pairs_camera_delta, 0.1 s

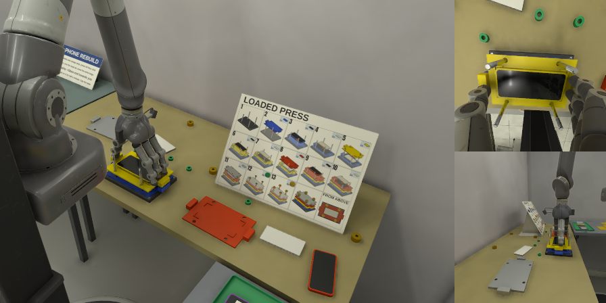R -283 37 1152, -8 81 58, 84 36 -39, 151, tips 0 -91 176, 30 84 178, 0 83 179, -30 95 176. Base. Camera 794, 7 -81 -58

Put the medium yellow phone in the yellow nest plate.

position x=+0 y=-2 z=-2 rotation rx=-0.3 ry=+0.3 rz=-0.4 grip=+1 thumb thumb_x=+0 thumb_y=-5 thumb_z=-2 index index_x=+0 index_y=+7 index_z=-3 middle middle_x=+0 middle_y=+9 middle_z=-3 ring ring_x=+0 ring_y=+0 ring_z=+0 | base forward=+0 left=+0 turn_left=+0.0
